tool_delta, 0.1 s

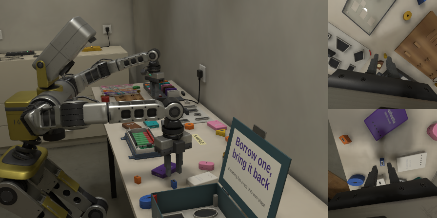R 17 570 1135, 0 100 0, 86 0 50, 28. L -62 552 1997, 0 100 -1, -63 0 78, 24. Base. Camera 1430, -1 30 95, 100 3 0

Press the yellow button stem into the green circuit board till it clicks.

R500500500 L482514512500499490500
